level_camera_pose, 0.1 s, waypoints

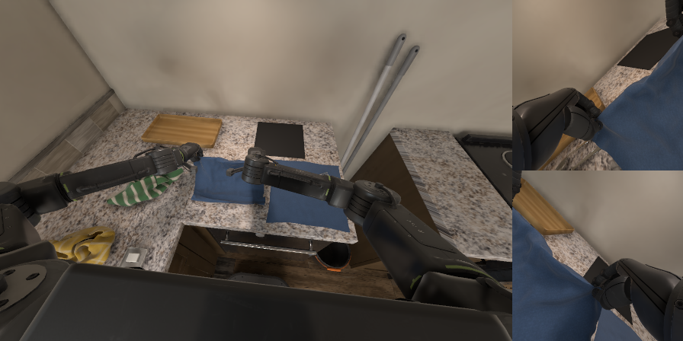R -12 529 413, 0 97 24, 2 -24 97, 0, tips 13 44 100, 21 49 105, 3 47 104, -11 42 102, -23 44 92. L -226 529 434, 5 97 24, -21 24 -95, 0, tips 10 -40 101, 18 -46 105, 2 -48 105, -11 -42 103, -23 -44 91. Base. Head 6 54. Camera 1541, 0 81 58, 100 0 0
R497632353500597524502476597000t500500500i500500500m500500500r500500500l500500500 L444632358505597524479524405000t500500500i500500500m500500500r500500500l500500500 B500500500 E500500

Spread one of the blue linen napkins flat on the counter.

R500632353500597524502476597000t504521486i496482491m501491496r500501500 L442632359t508475485i499517491m501509496l500498500 E499500
